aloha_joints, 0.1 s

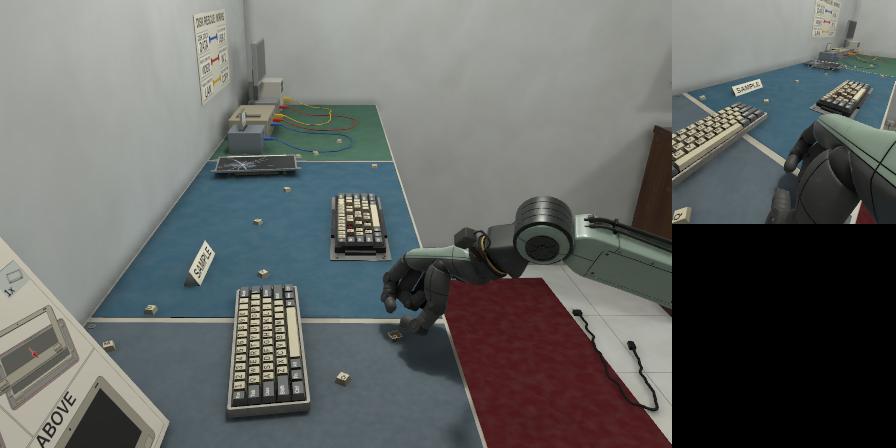R joints 31 -6 111 -14 -60 67, 534 -261 34, 53 5 -84, 10 -99 0, 14, tips 22 33 129, 23 80 131, 7 53 90, -13 49 80. Torso joints 705. Base. Camera 814 379 505, -25 -88 -41, -96 27 0
[0.537, -0.096, 1.937, -0.250, -1.049, 1.166, 0.12, 0.022, 0.033, 0.129, 0.023, 0.080, 0.131, 0.007, 0.053, 0.090, -0.013, 0.049, 0.080, 0.705, 0.000, 0.000, 0.000]

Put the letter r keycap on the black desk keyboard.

[0.537, -0.098, 1.926, -0.252, -1.037, 1.170, 0.12, 0.022, 0.033, 0.129, 0.023, 0.079, 0.131, 0.007, 0.053, 0.090, -0.013, 0.048, 0.079, 0.705, 0.000, 0.000, 0.000]
